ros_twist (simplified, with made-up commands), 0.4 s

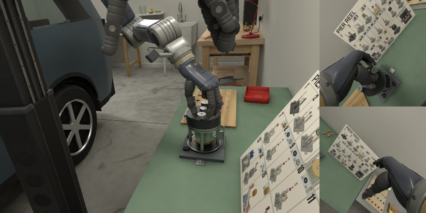R 368 -392 1248, 0 0 -100, 100 0 0, 96, tips 15 -12 123, 21 106 124, 4 106 125, -13 107 122, -28 104 102. L 431 -61 997, 0 -1 -100, -85 53 0, 28, tips 15 -25 124, 24 -68 126, 6 -68 125, -10 -42 62, -22 -39 56. Base. Camera 387 -644 1288, -11 90 -42, 99 8 -8

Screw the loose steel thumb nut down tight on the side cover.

right_twist: {linear: {x: 0.000, y: -0.001, z: 0.000}, angular: {x: 0.00, y: 0.00, z: 0.00}}
right_gripper: {position: 0.096}
right_thumb: {thumb_x: 0.000, thumb_y: 0.000, thumb_z: 0.000}
right_index: {index_x: 0.000, index_y: 0.000, index_z: 0.000}
right_middle: {middle_x: 0.000, middle_y: 0.000, middle_z: 0.000}
right_ring: {ring_x: 0.000, ring_y: 0.000, ring_z: 0.000}
right_little: {little_x: 0.000, little_y: 0.000, little_z: 0.000}
left_twist: {linear: {x: 0.001, y: 0.000, z: -0.001}, angular: {x: -0.01, y: -0.01, z: 1.98}}
left_gripper: {position: 0.028}
left_thumb: {thumb_x: 0.000, thumb_y: 0.000, thumb_z: 0.000}
left_index: {index_x: 0.000, index_y: 0.000, index_z: 0.000}
left_middle: {middle_x: 0.000, middle_y: 0.000, middle_z: 0.000}
left_ring: {ring_x: 0.000, ring_y: 0.003, ring_z: 0.005}
left_little: {little_x: 0.002, little_y: 0.001, little_z: 0.002}
cmd_vel: {linear: {x: 0.000, y: 0.000}, angular: {z: 0.000}}
